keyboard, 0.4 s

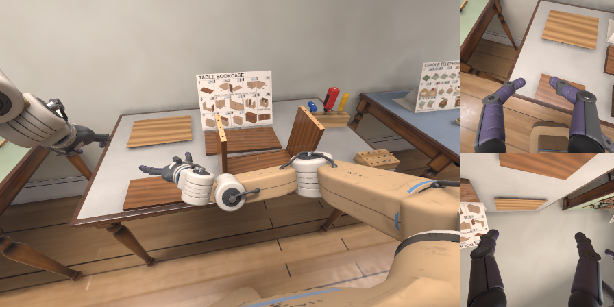R -207 431 407, -58 40 71, -81 -16 -56, 126, tips 0 -75 146, 0 74 147. L -394 345 377, -31 77 56, 88 0 48, 40, tips 0 29 146, 0 -28 146. Base. Head -24 44. Camera 640, 0 70 72, 100 0 0

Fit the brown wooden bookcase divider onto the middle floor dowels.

R> d23 f35 w9 i22 q17 l32
